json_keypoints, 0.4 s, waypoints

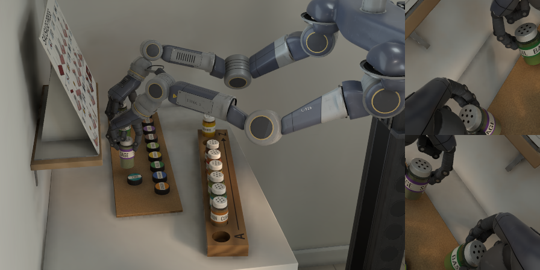R 684 -282 959, 0 0 -100, 91 42 0, 34, tips 15 22 124, 24 71 125, 6 72 125, -9 40 62, -21 39 56. L 688 -104 959, 0 0 -100, -90 44 0, 35, tips 16 -22 124, 24 -71 125, 7 -71 125, -10 -40 63, -21 -39 57. Base. Camera 759 1364 1772, -17 -87 -47, -98 18 3
{"right": {"points": [683.9, -282.2, 1078.8, 659.5, -293.9, 958.7, 708.9, -271.0, 958.8], "thumb": [15.4, 21.9, 124.1], "index": [24.1, 71.0, 125.1], "middle": [5.5, 71.6, 125.1], "ring": [-9.4, 40.3, 62.4], "little": [-20.6, 39.1, 56.1]}, "left": {"points": [688.0, -104.8, 1079.2, 663.6, -92.3, 959.2, 712.5, -116.5, 959.1], "thumb": [15.6, -21.6, 124.1], "index": [24.5, -71.4, 125.4], "middle": [6.6, -71.0, 125.0], "ring": [-9.7, -40.4, 62.8], "little": [-20.8, -39.2, 56.5]}, "base": [0.0, 0.0, 0.000]}

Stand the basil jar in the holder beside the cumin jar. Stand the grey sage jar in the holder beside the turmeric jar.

{"right": {"points": [660.8, -203.4, 1101.7, 643.2, -212.1, 981.7, 678.9, -195.5, 981.8], "thumb": [19.3, 61.2, 109.1], "index": [21.8, 50.2, 119.3], "middle": [4.9, 50.8, 117.3], "ring": [-9.5, 40.3, 58.3], "little": [-20.6, 39.3, 53.3]}, "left": {"points": [682.9, -41.5, 1110.1, 665.2, -32.1, 990.1, 700.7, -50.1, 990.0], "thumb": [19.2, -60.2, 109.6], "index": [20.9, -49.6, 118.4], "middle": [5.2, -50.0, 117.0], "ring": [-9.6, -40.5, 58.7], "little": [-19.9, -38.9, 54.3]}}
